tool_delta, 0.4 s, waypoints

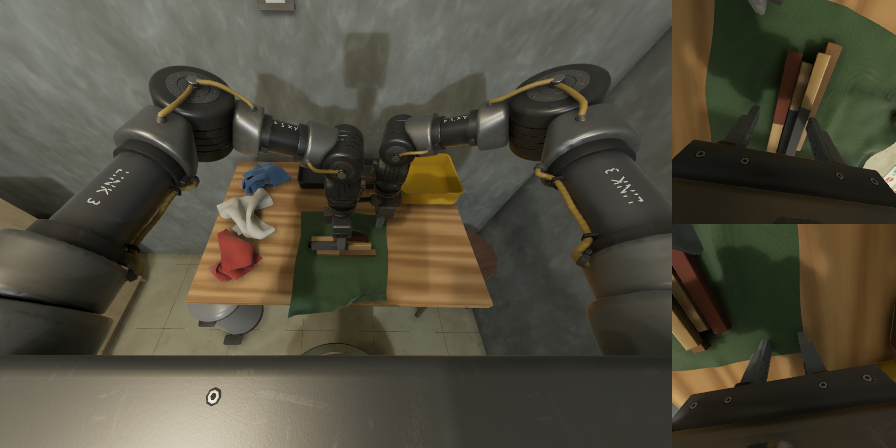R 135 580 427, 0 100 0, 6 0 100, 37. L 15 557 351, 0 100 1, -1 1 -100, 66. Base. Head 0 55. Camera 603, 0 82 57, 100 0 0

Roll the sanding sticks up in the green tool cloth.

R500500500 L472476475500500502472 B500500500
